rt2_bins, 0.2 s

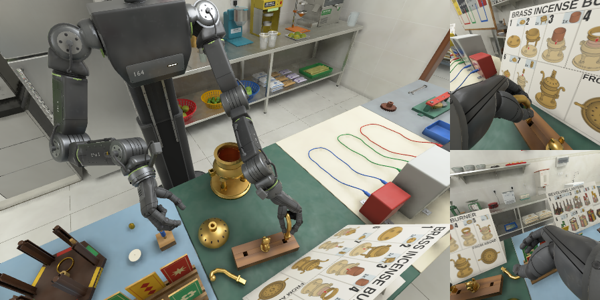R 571 -131 231, 50 59 -64, 76 -64 0, 31, tips 13 18 104, 20 61 105, 5 61 105, -8 34 56, -18 32 50. L 700 134 98, 47 -32 -82, -56 -83 0, 8, tips 11 -29 105, 18 -48 105, 3 -50 106, -8 -34 56, -17 -33 50. Base. Camera 869 -153 705, -64 34 -69, 50 87 -4

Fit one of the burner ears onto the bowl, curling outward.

0 128 128 128 128 128 128 158 128 128 128 128 128 128 128 128 128 128 128 128 128 128 128 128 128 128 128 128 128 255 128 125 127 128 128 128 129 131 127 128 128 128 128 128 128 128 128 128
